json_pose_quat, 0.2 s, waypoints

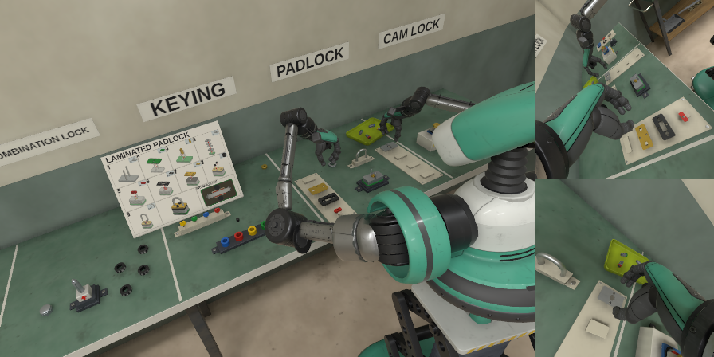R 687 -131 935, -1 -1 -100, 98 19 -1, 49, tips 15 15 124, 24 79 125, 7 79 125, -10 40 66, -22 39 59. L 512 198 1020, 1 0 -100, -20 98 0, 19, tips 15 -30 124, 24 -64 126, 6 -64 125, -10 -40 66, -22 -39 59. Camera -357 510 1701, 78 -9 -62, -22 -97 -13
{"right": {"position": [0.687, -0.131, 0.935], "rotation": [0.000, -0.635, -0.773, 0.004], "gripper": 0.049, "thumb": [0.015, 0.015, 0.124], "index": [0.024, 0.079, 0.125], "middle": [0.007, 0.079, 0.125], "ring": [-0.010, 0.040, 0.066], "little": [-0.022, 0.039, 0.059]}, "left": {"position": [0.512, 0.198, 1.020], "rotation": [0.003, -0.101, 0.995, -0.002], "gripper": 0.019, "thumb": [0.015, -0.030, 0.124], "index": [0.024, -0.064, 0.126], "middle": [0.006, -0.064, 0.125], "ring": [-0.010, -0.040, 0.066], "little": [-0.022, -0.039, 0.059]}}

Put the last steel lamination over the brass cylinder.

{"right": {"position": [0.689, -0.133, 0.920], "rotation": [-0.001, -0.635, -0.772, 0.003], "little": [-0.021, 0.039, 0.059]}, "left": {"position": [0.512, 0.199, 1.020], "thumb": [0.015, -0.031, 0.124], "little": [-0.021, -0.039, 0.059]}}
